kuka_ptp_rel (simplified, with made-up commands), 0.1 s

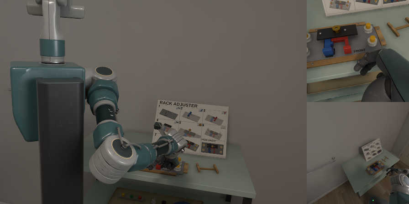R joints -66 -13 68 126 86 -54 7, 39 -408 956, 46 37 -81, 41 -90 -18, 60, tips 15 9 124, 24 84 125, 6 84 125, -10 40 66, -22 40 60. Torso joints 815. Base. Camera -828 109 1478, 85 -47 -23, -47 -88 7

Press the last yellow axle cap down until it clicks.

PTP_REL {A1 0.07, A2 -0.24, A3 0.15, A4 -0.20, A5 0.76, A6 -0.36, A7 -0.92}
GRIP(60.0)
